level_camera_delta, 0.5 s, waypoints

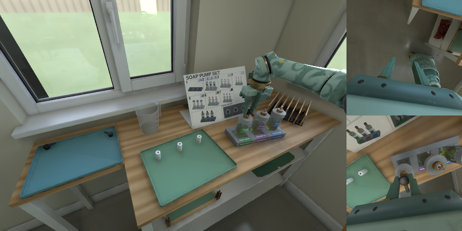R 343 376 534, 0 100 3, 98 -1 18, 24. L -496 328 35, -1 100 0, 91 0 40, 46. Base. Head -24 37. Camera 554, 0 60 80, 100 0 0

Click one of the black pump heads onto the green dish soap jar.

R500505500499501501476 L501500502500500500500 B500500500 E500500
